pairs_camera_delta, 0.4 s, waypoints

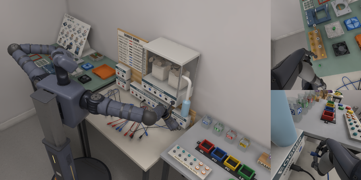R 297 280 1755, 22 49 84, 64 58 -50, 1, tips 18 35 106, 19 58 107, 7 45 62, -10 44 55, -22 43 50. L -550 -159 1966, 51 74 44, 75 -12 -65, 72, tips 15 12 123, 16 -106 124, 6 -44 74, -10 -40 66, -21 -39 60. Base. Camera 2133, 1 -79 -61

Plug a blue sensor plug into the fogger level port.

R: position x=+18 y=+3 z=+13 rotation rx=+1.2 ry=-3.6 rz=-1.4 grip=-1 thumb thumb_x=+2 thumb_y=+12 thumb_z=-7 index index_x=+1 index_y=-11 index_z=-7 middle middle_x=+0 middle_y=+0 middle_z=+0 ring ring_x=+0 ring_y=+0 ring_z=+0 little little_x=+1 little_y=-1 little_z=+0 | L: position x=-1 y=+0 z=+1 rotation rx=-0.4 ry=-0.3 rz=-0.7 grip=-1 thumb thumb_x=+0 thumb_y=+0 thumb_z=+0 index index_x=+0 index_y=+0 index_z=+0 middle middle_x=+0 middle_y=+0 middle_z=+0 ring ring_x=+0 ring_y=+0 ring_z=-1 little little_x=-1 little_y=+0 little_z=+1 | base forward=+0 left=+0 turn_left=+0.0
